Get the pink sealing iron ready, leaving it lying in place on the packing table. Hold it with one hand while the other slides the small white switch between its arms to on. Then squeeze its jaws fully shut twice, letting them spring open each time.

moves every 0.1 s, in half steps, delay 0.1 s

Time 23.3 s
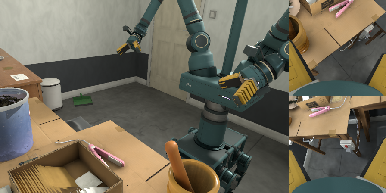C524 R479557521467552421419527551087e541461570 L562555388421561502503502600087e641466432

hold
R500506500 L500506500
R500518500e500518500 L500518500e500518500
R500536500e500536500 L500536500e500536500
R500550500e498548499 L500550500e499548497
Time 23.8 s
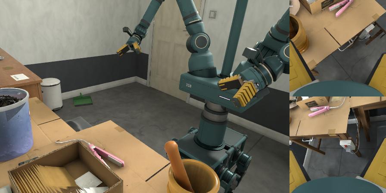C524 R479559521467552421419527551087e540463570 L562558388421561501503502600087e641467432

R500552500e494548499 L500552500e497548496
R500550500e496546500 L500550500e497546496
R500544500e498544499 L500544500e500544500
R500542500e500542500 L500542500e500544500
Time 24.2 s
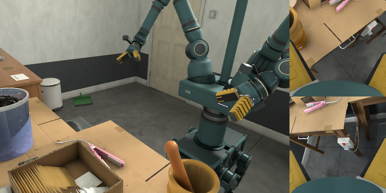C524 R479571521467552421419527551087e539475569 L562570388421561502503502600087e640479431

R500534500e508538502 L500534500e503538504
R500520500e513528502 L500520500e503528508
R500504500 L500504500e504510506
hold
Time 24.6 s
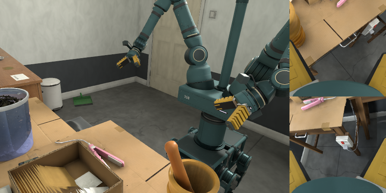C524 R479576521467552421418527551087e541481570 L562575388421561502503502600087e641485432

hold
hold
R496508471503492504495 L478506509503502499493
R489514439506482510487 L455512521506506501483
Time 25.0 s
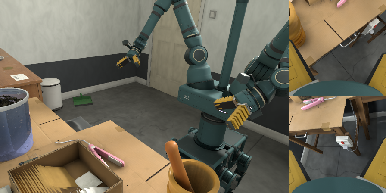C524 R479576519468552421417526550087e540481569 L561575389421561502504501600087e640485432

R481520414511474514500 L433518530509508500500
R481522405513470515479 L427520532509508500473
R481520400512468517500 L426520536509508500500
R479522399512468517491 L425522533509508500488
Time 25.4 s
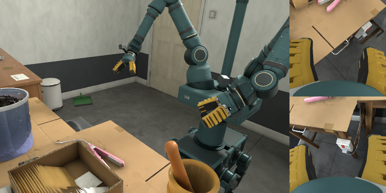C524 R475581500479556420406513533067e529486562 L546579396421560511510495599061e631489427

R479524399510470516500 L426522531509508500500
R481524400510470516490 L425522533508508502488
R481526400512470517500 L423522532510508502500
R480526402512470517490 L424524530511508501487
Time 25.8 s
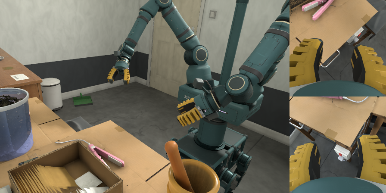C524 R471585481489560421401502515052e521490554 L533583401422559518515489598042e623493424

R479526399512468517500 L424526530509510500500
R478528401512468517492 L423528528509510500490
R478528401512470517500 L424528524508508502500
R477530403512470517500 L427530523508508502500
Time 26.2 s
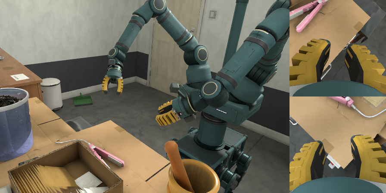C524 R465592458501567426401488488038e511501535 L514589408423558529522481596024e607503421

R477532403511470519500 L426532525511508501500
R476534405511470519500 L424534521511508501500
R477536407510470516500 L425536518509508500500
R476538405512470517500 L427538514508508502500
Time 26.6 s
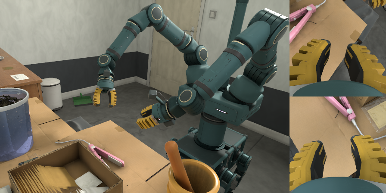C524 R461598440507573432408479468038e508509521 L500595412425555537527475593024e597510420

R474544410512472517500 L430544509508508502500
R475546413510470516500 L433546506509508500500
R477548427509474513500 L442544501509506500500
R479546441507478512500 L453540497506506501500
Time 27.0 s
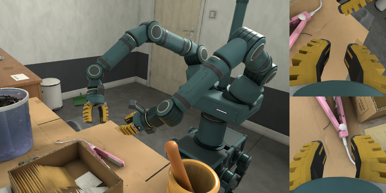C524 R456607421513579441420473446038e507527502 L486604414428553545533469589024e583525421

R483538461506484512500 L468532494504504502500
R486530478503488508500 L478522494504502502500
R492518489 L489514495
hold
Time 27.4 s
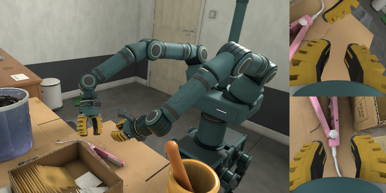C524 R453615414515583446428471437038e507546492 L479610413429551549536466587024e576537421

R500498500500500500500 L500500500500500500500
hold
hold
R506516492500500500495
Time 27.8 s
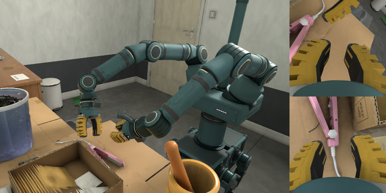C524 R452615414515583446429471436038e507548492 L479611413429551549536466587024e576538421

R511530485500498500494
R512540484
R507540490
R504532495
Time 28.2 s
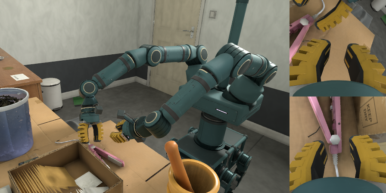C524 R454621411515583446429471436034e507553490 L479611413429551549536466587024e576538421

R503522499
hold
R500504500
hold
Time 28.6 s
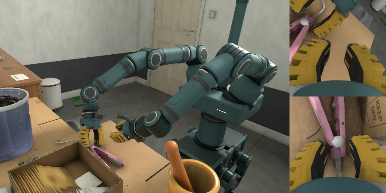C524 R455625411515583446429471436034e507556490 L479611413429551549536466587024e576538421

R500500500500500500466
R500500500
hold
hold
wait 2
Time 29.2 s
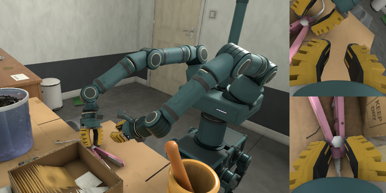C524 R455625411515583446429471436019e507556490 L479611413429551549536466587024e576538421

hold
hold
hold
R503498499505500504500 L499502497
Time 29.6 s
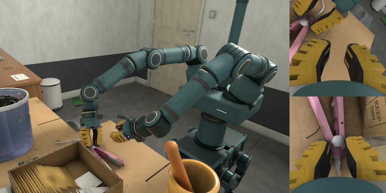C524 R455624411515583446429471436017e507556490 L479611413429551549536466587024e576538421

R504492500508496506500 L498506495
R509490504506488505500 L499512493
R513492510503482504500 L501514494
R515496516502478501500 L501516494
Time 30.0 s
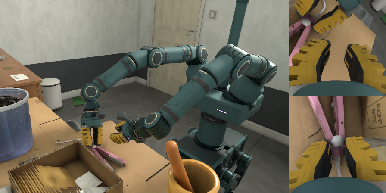C524 R456623411514585449432471432016e508554489 L479612412429551549536466587024e576540421

R515498516500478500500 L501516494
R512504512499484497500 L500514496
R507506508497490496500 L499510497
R503504504497494496500
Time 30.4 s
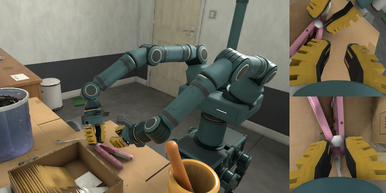C524 R459623414522585452443471423016e507553491 L479615411429551549536466587024e575543421

R499502502 L500502500
hold
hold
L495504496500498500500
